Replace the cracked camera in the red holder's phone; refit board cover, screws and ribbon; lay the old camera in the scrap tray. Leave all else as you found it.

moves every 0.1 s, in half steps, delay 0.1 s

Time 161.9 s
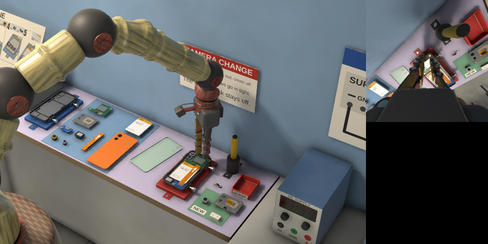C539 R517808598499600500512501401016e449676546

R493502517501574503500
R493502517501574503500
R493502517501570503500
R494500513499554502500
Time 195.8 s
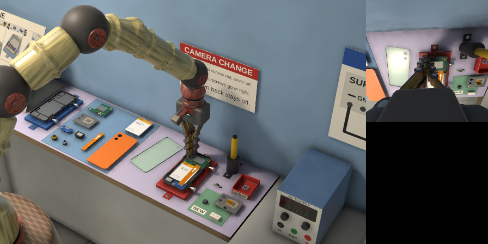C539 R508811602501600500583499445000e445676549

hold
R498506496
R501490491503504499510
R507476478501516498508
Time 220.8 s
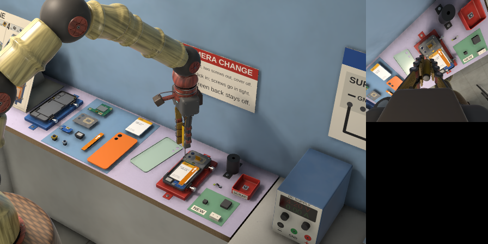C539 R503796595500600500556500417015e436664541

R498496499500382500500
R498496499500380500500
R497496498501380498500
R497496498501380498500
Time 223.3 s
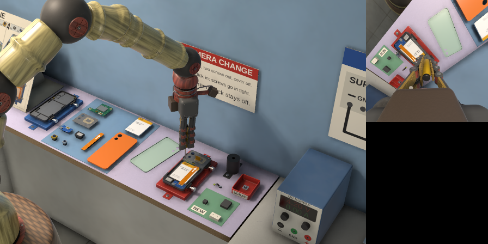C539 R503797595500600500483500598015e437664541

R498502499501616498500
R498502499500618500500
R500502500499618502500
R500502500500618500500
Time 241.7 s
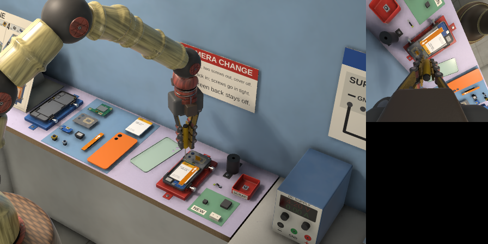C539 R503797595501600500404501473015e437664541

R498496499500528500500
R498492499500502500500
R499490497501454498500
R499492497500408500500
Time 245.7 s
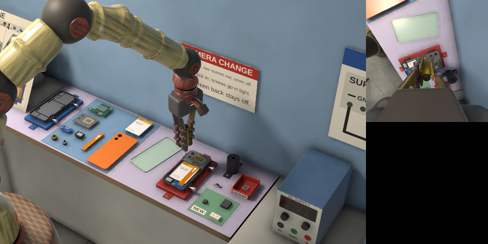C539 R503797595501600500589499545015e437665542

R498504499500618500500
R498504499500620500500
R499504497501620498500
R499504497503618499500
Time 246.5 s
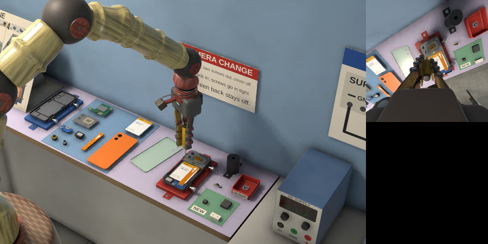C539 R503797595500600499532499405015e437665542

R498504496501618498500
R498504496503620499500
R499504497502620501500
R497504498500618500500
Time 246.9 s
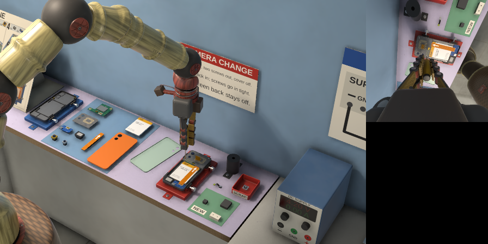C539 R503797595500600500440500420015e437665541

R497504498500618500500
R497504498501614498500
R497504498501588498500
R497504498500556500500
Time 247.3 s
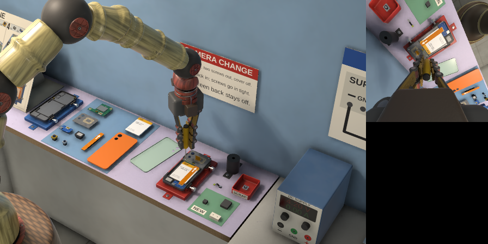C539 R503798595501600500403501476015e437665541

R497502498500530500500
hold
hold
R499496497
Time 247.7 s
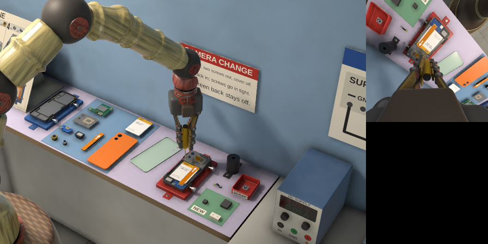C539 R503798595501600500401501483015e437665541

R498492499500496500500
R498490499500456500500
R498490499500410500500
R499494497500384500500
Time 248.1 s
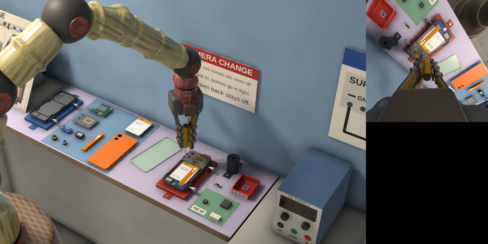C539 R503797595500600500418500443015e437664541

R499496497500380500500
R499498497500380500500
R498498499500380500500
R498496499500380500500
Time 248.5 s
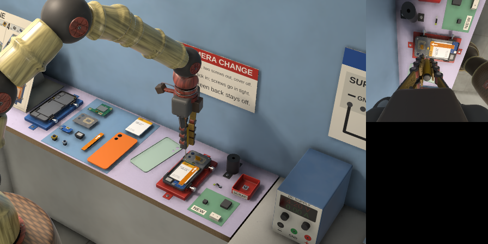C539 R503797595500600500481500402015e437664541

R498496499500380500500
R498496499501380498500
R498498499501380498500
R498496499500380500500
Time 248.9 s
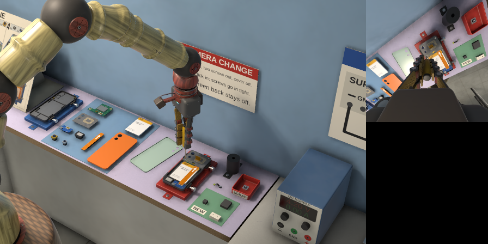C539 R503797595501600500572500430015e436664541

R498496499498380499500
R500496500500380500500
R498498499500380500500
R498498499500380500500
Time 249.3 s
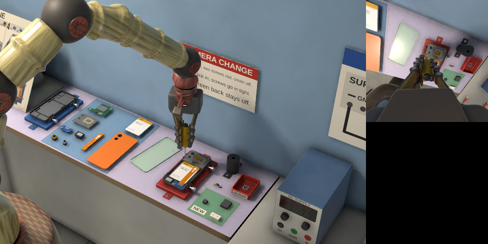C539 R503797595500600500600500500015e437664541

R498496499501380498500
R498496499501380498500
R497496498500380500500
R497498498500380500500
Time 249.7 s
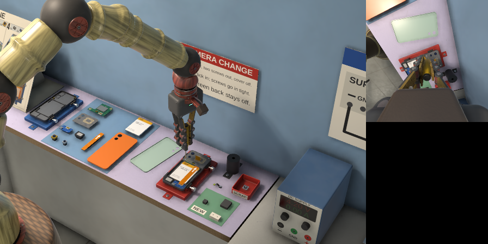C539 R503797595501600500554500584014e436664541

R498496499500380500500
R498496499500380500500
R498496499501388498500
R498502499501428498500
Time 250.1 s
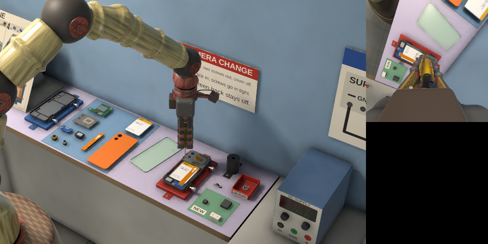C539 R503797595501600501476500597014e436664541

R497506498
R497504498500496500500
R498500499
hold
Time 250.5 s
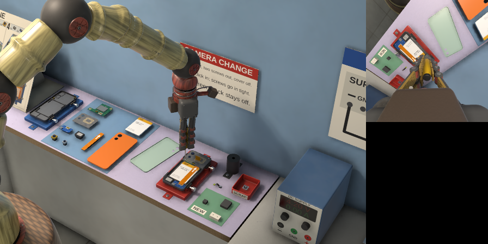C539 R503798595501600500471500596015e437664541

hold
R498502499500544500500
R498502499500588500500
R498504499500606500500
R498504499502610501500
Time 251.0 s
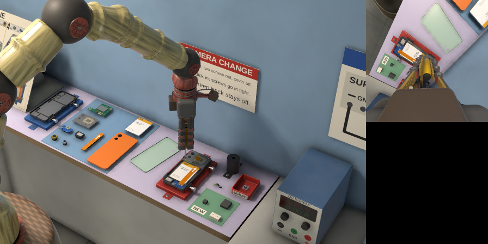C539 R503798595501600500509500600016e437665542

R499504497502612501500
R499502497500612500500
R498502499500612500500
R497502498500608500500
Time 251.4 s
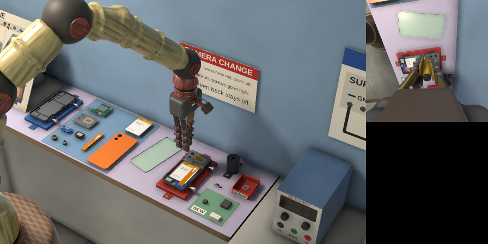C539 R503798595501600500577499564016e437665542

R498502499500584500500
R498502499502554501500
R498500499503528499500
hold
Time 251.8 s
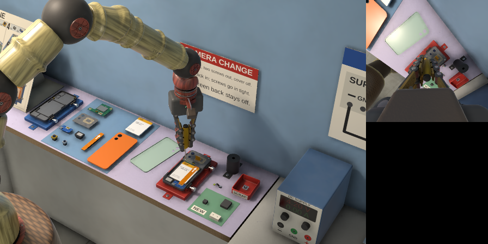C539 R503798595501600500598499518015e437665542

hold
R498500499500506500500
hold
hold
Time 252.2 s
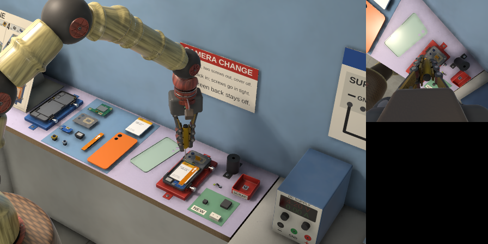C539 R503798595501600500599499517014e437665542

R498494499
R498488499
R498474499500508500500
R501462498
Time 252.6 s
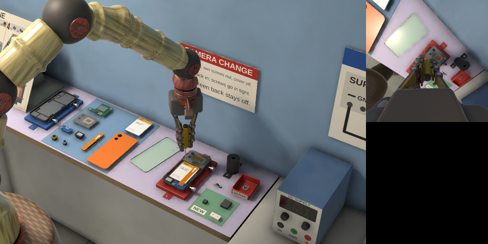C539 R503798595501600500599499516015e437664541

R508456498501492498500
R518450498501466498500
R525472495500434500500
R539502499498408499500
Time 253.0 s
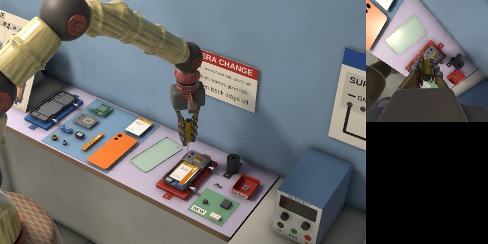C539 R506791594502600501592498539015e437663540

R547506502498396499500
R546502499499394497500
R541498496502396497500
R534496496502400497500
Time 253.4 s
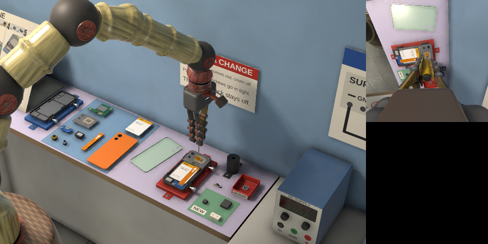C539 R516792595502600501548499588015e442667541

R524504497501404498500
R513514499499412497500
R503516499498436499500
R498510499498460499500
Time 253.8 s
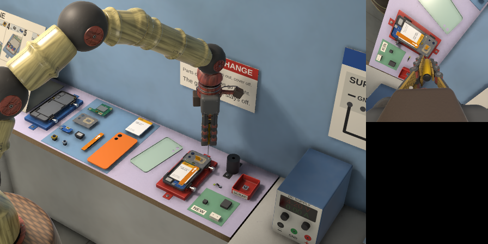C539 R520795595502600502484499599015e446670541

R497502498501480498500
hold
R497496498500498500500
hold
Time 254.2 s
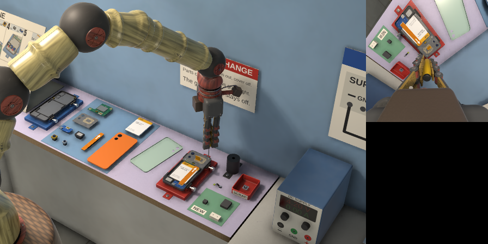C539 R520796594502600502471499596015e446670541

hold
R499500502
R497504501
R498508499
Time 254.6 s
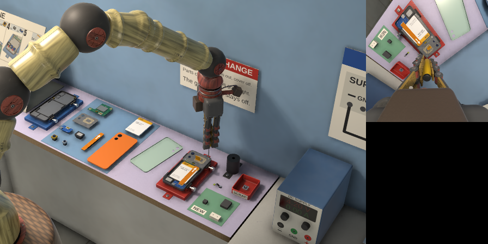C539 R520796595501600502471499596015e446671542

R498508499
hold
hold
hold
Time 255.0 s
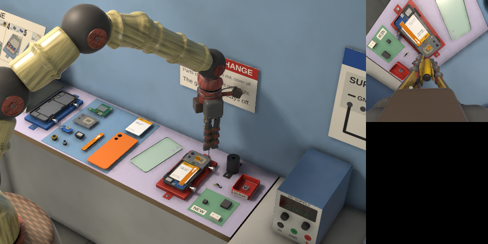C539 R520797595502600502471499596015e446671542

hold
R498502499502548501500
R498502499502596501500
R498502499502616501500
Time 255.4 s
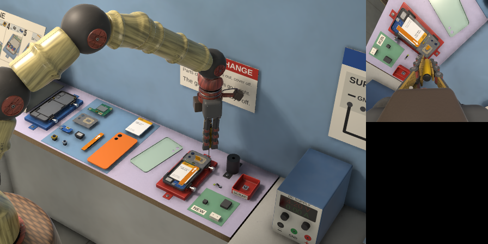C539 R521797595501600502504498600015e446671542

R498502499502616501500
R498502499502618501500
R498502499502618501500
R498502499502618501500
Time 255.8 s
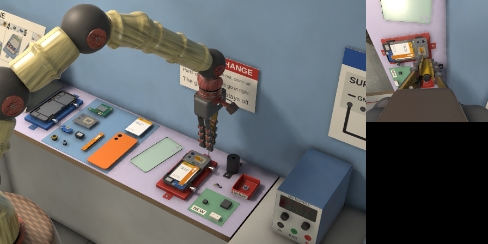C539 R521797595502600501578498563015e446671542

R498502499503618502500
R498502496503618502500
R497502498502618501500
R497502498502618501500
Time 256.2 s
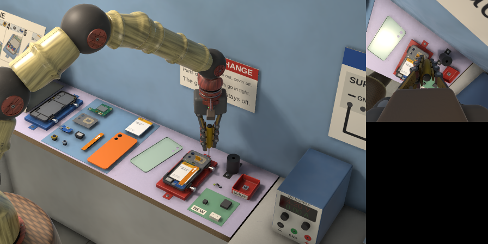C539 R521797595502600501598498483015e446671542

R497502498502618501500
R497502498503618502500
R497502498503618502500
R497502498502618501500
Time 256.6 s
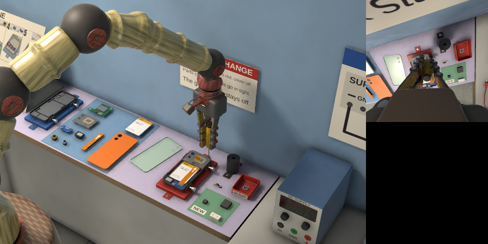C539 R520797595502600501551500414015e446671542

R497502498501618503500
R497502498501618503500
R497502498503618502500
R497502498502618501500
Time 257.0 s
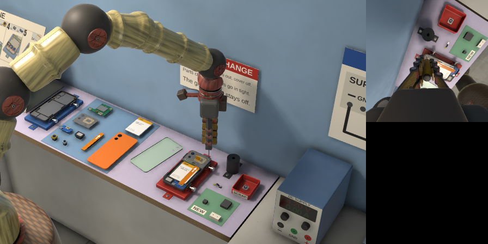C539 R520797595501600501459502409015e446671542

R497502498502618501500
R496502499502618501500
R496502499502612501500
R496502499502586501500
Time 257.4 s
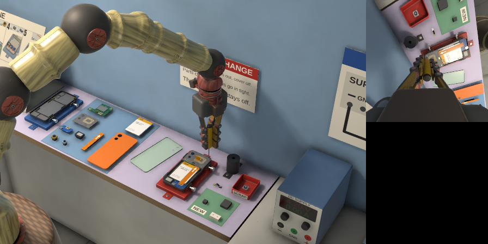C539 R520797595502600501408502460015e446671542

R497502498502554501500
R497498498502526501500
R497494498500502500500
R497492498498454499500
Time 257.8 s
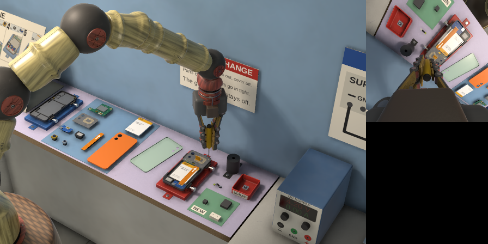C539 R520797595502600502402502478015e446671542

R497492498498408499500
R498494499498384499500
R498496499498380499500
R498496499498380499500
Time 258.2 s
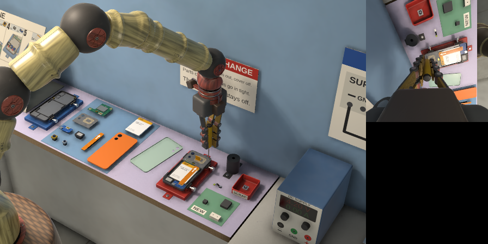C539 R520797595501600501441502419015e446671542

R498496499499382497500
R498496499499380497500
R499496497499380497500
R498496499498380499500
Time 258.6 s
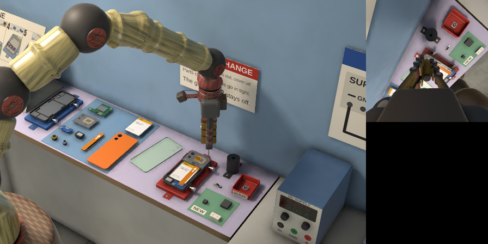C539 R520797594502600502535501406015e446671542

R498498499498380499500
R498498499498380496500
R498496499499380497500
R497494501499380497500
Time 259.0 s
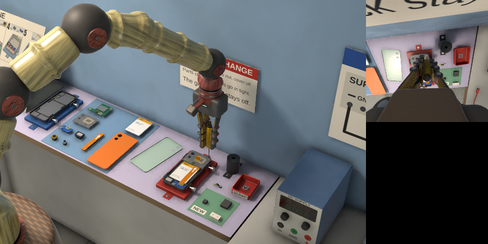C539 R521797595502600501595499468015e446671542

R499496502499380497500
R497498501499380497500
R498496499498380496500
R498496499498380496500
